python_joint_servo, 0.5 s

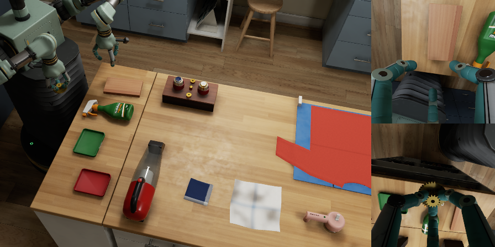R joints 125 40 -92 115 -98 119 126, 383 -168 170, 0 1 -100, -1 100 1, 16, tips 0 -17 146, 14 8 146, -13 7 146. L joints 122 25 -96 96 -99 116 3, 451 88 170, 0 0 -100, 87 -50 0, 67, tips 0 42 146, 36 -21 146, -36 -21 146. Torso joints 266. Base. Camera 1423 -842 1439, -30 51 -80, 84 54 3
right.servo_j([2.176, 0.693, -1.614, 2.003, -1.710, 2.071, 2.197])
right.gripper.move(0.016)
right.move_thumb(0.000, -0.017, 0.146)
right.move_index(0.014, 0.008, 0.146)
right.move_middle(-0.013, 0.007, 0.146)
left.servo_j([2.133, 0.432, -1.678, 1.681, -1.727, 2.023, 0.045])
left.gripper.move(0.067)
left.move_thumb(0.000, 0.042, 0.146)
left.move_index(0.036, -0.021, 0.146)
left.move_middle(-0.036, -0.021, 0.146)
torso.move(0.266)
base.move(0.000, 0.000, 0.000)

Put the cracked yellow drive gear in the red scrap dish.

right.servo_j([2.178, 0.688, -1.611, 2.005, -1.708, 2.072, 2.204])
right.gripper.move(0.001)
right.move_thumb(0.000, 0.001, 0.136)
right.move_index(-0.008, -0.005, 0.131)
right.move_middle(0.008, -0.004, 0.132)
left.servo_j([2.134, 0.439, -1.677, 1.689, -1.727, 2.022, 0.046])
left.move_thumb(0.000, 0.041, 0.146)
base.move(0.039, -0.107, 0.136)
